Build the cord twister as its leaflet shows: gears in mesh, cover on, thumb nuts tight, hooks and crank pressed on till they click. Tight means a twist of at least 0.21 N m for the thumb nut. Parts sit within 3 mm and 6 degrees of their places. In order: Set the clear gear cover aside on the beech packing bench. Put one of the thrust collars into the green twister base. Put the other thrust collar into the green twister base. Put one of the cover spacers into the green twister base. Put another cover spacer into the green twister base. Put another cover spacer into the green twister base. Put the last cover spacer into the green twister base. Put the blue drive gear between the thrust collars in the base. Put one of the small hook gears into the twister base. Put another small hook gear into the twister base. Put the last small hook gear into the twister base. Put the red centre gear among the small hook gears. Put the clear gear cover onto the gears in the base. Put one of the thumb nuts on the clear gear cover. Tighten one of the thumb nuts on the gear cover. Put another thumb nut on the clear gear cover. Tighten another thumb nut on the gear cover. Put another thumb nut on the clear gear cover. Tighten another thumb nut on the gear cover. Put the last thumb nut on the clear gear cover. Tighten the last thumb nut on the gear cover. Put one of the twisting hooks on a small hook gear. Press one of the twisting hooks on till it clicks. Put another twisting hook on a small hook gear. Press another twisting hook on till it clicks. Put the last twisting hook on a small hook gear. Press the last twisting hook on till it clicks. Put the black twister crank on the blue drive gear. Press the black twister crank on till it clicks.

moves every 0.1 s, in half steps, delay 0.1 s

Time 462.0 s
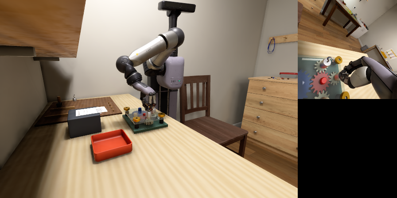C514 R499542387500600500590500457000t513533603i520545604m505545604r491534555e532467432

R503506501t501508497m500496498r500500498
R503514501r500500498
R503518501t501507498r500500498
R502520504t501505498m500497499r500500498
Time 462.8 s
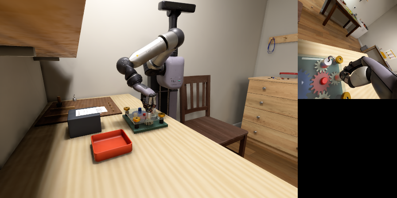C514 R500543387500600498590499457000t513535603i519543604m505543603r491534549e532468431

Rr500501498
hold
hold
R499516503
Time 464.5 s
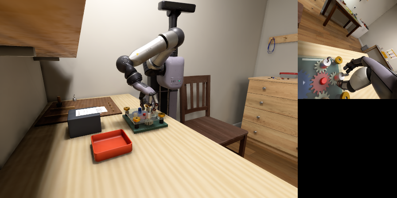C514 R499542387500600500590500457030t513518605i520561605m506560605r492533555e532467432

R501524502
R501524502
R501516502
hold
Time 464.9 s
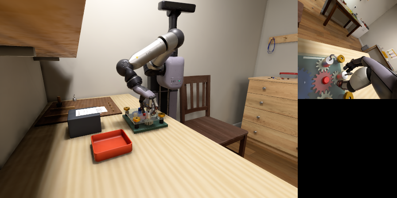C514 R499546387500600500590500457030t513518605i520561605m506560605r492533555e531469430

hold
Rt500505499i500497500m500497500
Rt500506499i500496500m500496500
Rt500505500i500496500m500496500
Rt500503500i500496500m500496500
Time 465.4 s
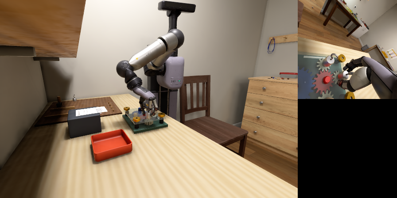C514 R499546387500600500590500457024t513521604i520558605m506558605r492533555e531469430

Rt500503500i500496500m499500500
Rt500499500i500496500m500501500
Rt499500500i499500500m500499500
Rt500505499i499498499m500496499
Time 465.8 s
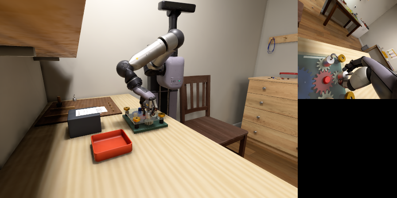C514 R499546387500600500590500457021t513523604i520555606m505557605r492533555e531469430

Rt501508498i499497499m500495499r500500498
Rt501506498i500497499m500497499
Rt501507498i500497499m500497499r500500497
R501494502m500496499
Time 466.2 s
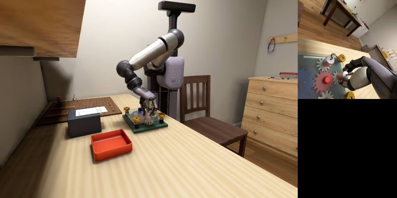C514 R499546387500600500590500457018t513524604i520555605m505556605r492533553e531469430

R501490502r500500498
R501486502r500500498
R501484502i499496499r500500498
Rt500507498r500500498
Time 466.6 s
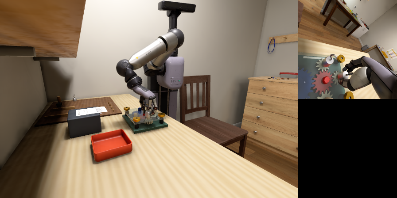C514 R499545387500600500590500457018t513524604i520555605m505556605r492533551e531469430

R501490502t500508498m500495498r500501498
Rt500509498i500495499
Rm499494498r500501499
Rr500501499
Rr500501499
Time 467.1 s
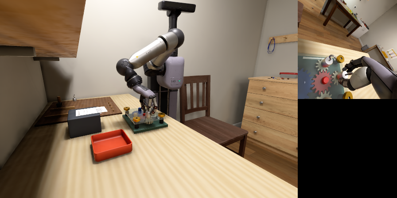C514 R499545387500600500590500457018t513525604i520555605m505556606r491535548e532468431

R501496502t500504499i499497499m500497499
R501500502t500500499i500501500m501500500r500499501
Rt500499500i500502500m501502500r500499501
R502502504t500498500i500503500m500503500
R502492504t500497500i500503500m500503500
R502474504
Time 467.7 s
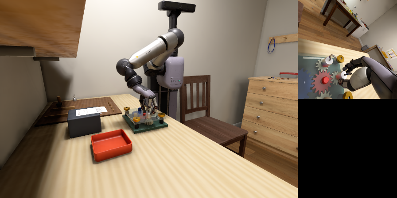C514 R499545387500600500590500457022t513523604i520557605m505559606r491534548e531468431

R501440502t500498500r500500503
R501406502t500498500r500499505
R491390509500504500500t500494500i500505500m500504499r500499505
R476394522500512500500
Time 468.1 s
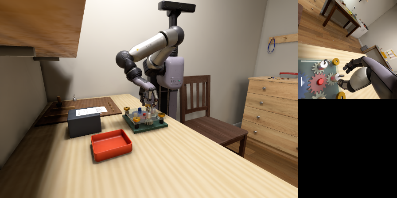C514 R499535387500600500590500457027t513520604i520559605m505560606r492534552e532465433

R450422541500522500500m500503500r500500502
R426458561500534500500
R406488574500542500500
R396506581500548500500e461484496
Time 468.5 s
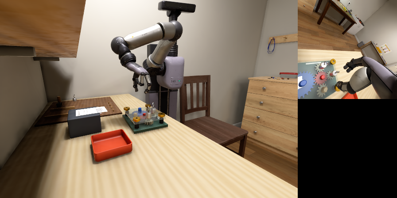C514 R491523393500600500584500445036t512515604i520564605m505564605r492533555e531458438

R393512583500550500500e453488489
R392514586500550500500
R392514586501550502500
R392516586503550501500
